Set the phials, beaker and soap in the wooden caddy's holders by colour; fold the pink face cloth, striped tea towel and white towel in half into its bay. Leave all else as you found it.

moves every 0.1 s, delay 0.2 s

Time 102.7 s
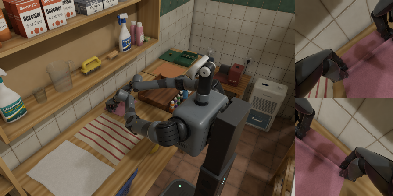C538 R454779611499600500414499550000t516536624i524553625m506552625r487540560e557712565 L432780572500600500586500449000t516463624i524446626m506446625r487452621e480721474

R501490499 L500491500
R504480497r500501499 L505480498
R508471492500499500500 L511471495500501500500
R517467486500497500500r500501499 L519467489500503500500
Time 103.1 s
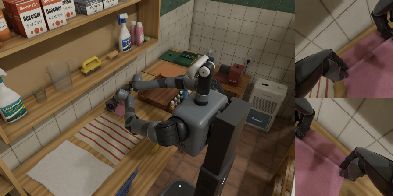C538 R454778610500600500414500551000t516536624i524553626m506552625r487541557e558711566 L432779572500600500586500449000t516463624i524446626m506446625r487452621e479721473

R524467482499496500500 L526467484500504500500
R529468481499497499500 L529468481500504500500
R530468481499497499500e537484514 L529469481499504499500e491507481
R530470479e535483512 L528470481499505499500e491504484
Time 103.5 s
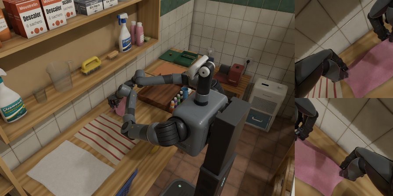C538 R460766606500600501412499548000t516536624i524553626m506552625r486542557e571708573 L438767569500600500585500447000t516463624i524446626m506446625r487452621e474724465

R530470478499501499500 L526471481499506500500
R531470476499503499500 L525471481499508499500
R531471474499505500500 L523471481499509499500
R530473475499507500500 L521472482499509500500
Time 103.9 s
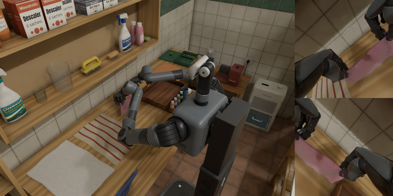C538 R474751596500600500411500546000t516536624i524553626m506552625r486542556e587701578 L452752560499600501580501440000t516463624i524446626m506446625r487452621e470728457

R527476478499508499500 L517477485499509500500
R519483483499507499500 L512484490499507499500
R511491490500504499500 L507490494499504499500
R505496496
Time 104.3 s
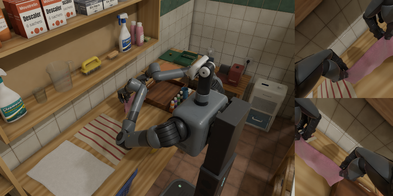C538 R487738585499600500416499555000t516536624i524553626m506552625r486542556e599696579 L461740552499600500571501430000t516462624i524446626m506446625r487452621e468728452

L500499500500501500500
R500500500499500499500
L501499500
hold
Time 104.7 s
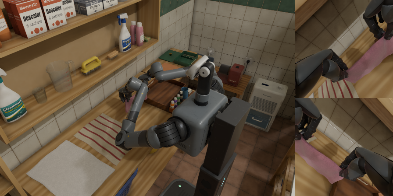C538 R490736582500600500418500558000t516536624i524553626m506553625r486542556e602694579 L462737550500600500569500427000t516462624i524446626m506446625r487452621e468728452

hold
hold
hold
hold
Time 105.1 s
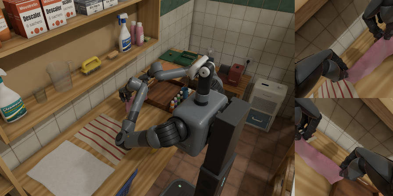C538 R490736582501600499418501558000t516536624i524553626m506552625r486542556e601694579 L463737550500600500568500427000t516462624i524446626m506446625r487452621e468728452

hold
hold
hold
hold
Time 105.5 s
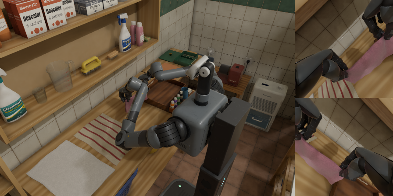C538 R490736582501600499418501558000t516536624i524553626m506552625r486542556e601694579 L463737550500600500568500427000t516462624i524446626m506446625r487452621e468728452

hold
L499500499
hold
hold
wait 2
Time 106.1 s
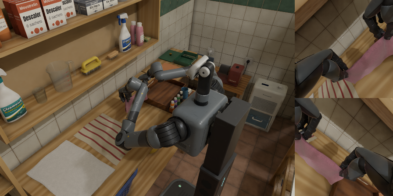C538 R490736582501600499418501558000t516536624i524553626m506552625r486542556e601694579 L462737550500600500568500427000t516462624i524446626m506446625r487452621e468728452

hold
hold
hold
hold
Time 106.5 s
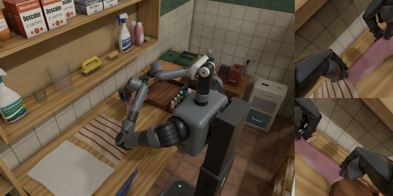C538 R490736582501600499418501558000t516536624i524553626m506552625r486542556e601694579 L462737550500600500568500427000t516462624i524446626m506446625r487452621e468728452

B500500499
B500500491
B500500476
L502500501 B500500458
R503500501500501501500 B500500444
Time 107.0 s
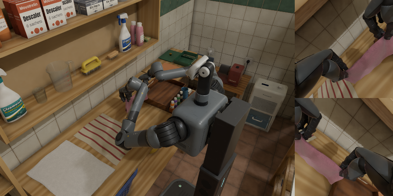C538 R492736584501600500419501559000t516536624i524553626m506553625r486542556e602694579 L464737552500600500567500426000t516462624i524446626m506446625r487452621e468728452

B500500436
R502500501 L502499501 B500500435
B500500438
L499500499 B500500447
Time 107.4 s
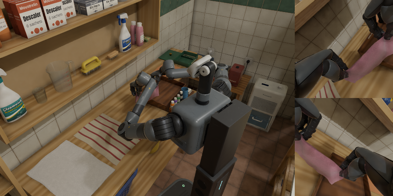C538 R517736596500600500431500573000t515536624i524553625m506553625r486542556e622694572 L483737569500600500554500416000t516462624i524445626m506446625r487452621e469728469

B500500460
L498500499 B500500477
R498499499
R497499499 L497500499
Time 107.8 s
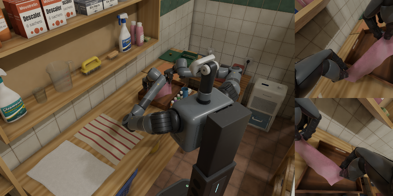C538 R538736602500600500442500581000t515536624i524553625m506553625r486542556e641694562 L501737581500600500541500409000t516462624i524445626m506446625r487452621e474728486

R497500499
hold
R501500500
hold
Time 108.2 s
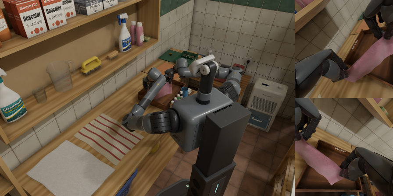C538 R539736602500600500443500582000t515536624i524553625m506553625r486542556e642694562 L501737581500600500540500408000t516462624i524445626m506446625r487452621e474728487

hold
hold
hold
hold
